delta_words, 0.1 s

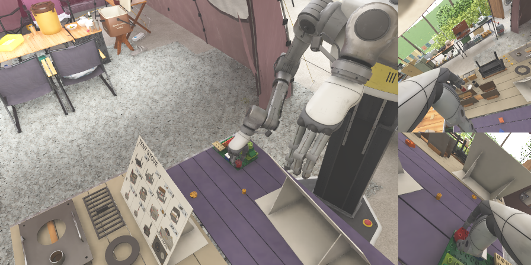R 103 1019 910, -1 100 0, -79 -1 -61, 15, tips 15 28 134, 17 70 135, 7 49 68, -12 46 60. L 187 433 415, 0 100 0, 68 0 73, 104, tips 9 10 133, 25 -112 135, 7 -113 135, -11 -113 131. Base. Camera 1057, -5 67 74, 100 7 0

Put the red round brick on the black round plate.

R right 1 down 9 close 14t503528491i504474490m500500500r500500501 L right 0 B500500500
